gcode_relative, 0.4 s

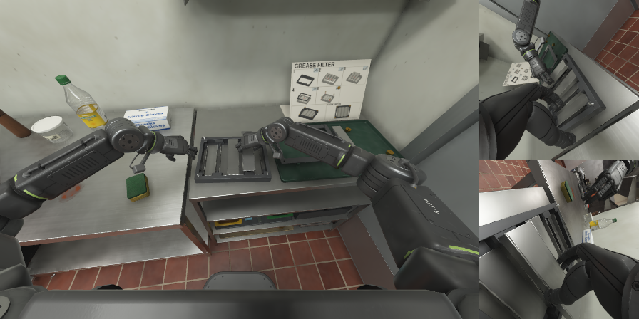R 598 -35 70, 44 2 -90, -4 100 1, 45, tips 13 11 104, 20 68 105, 5 68 105, -9 35 47, -18 35 43. L 497 201 137, 33 9 -94, -25 97 0, 54, tips 12 -6 105, 20 -72 105, 5 -72 105, -9 -34 56, -18 -33 50. Base. Head 0 50. Camera 131 1 572, 63 0 -77, 0 -100 0

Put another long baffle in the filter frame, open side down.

T1 G91 G1 X-0.5 Y-0.2 Z-13.4 A0.0 B0.0 C0.0 S29.7
T2 G91 G1 X0.0 Y0.0 Z0.0 A0.0 B0.0 C0.0 S53.4
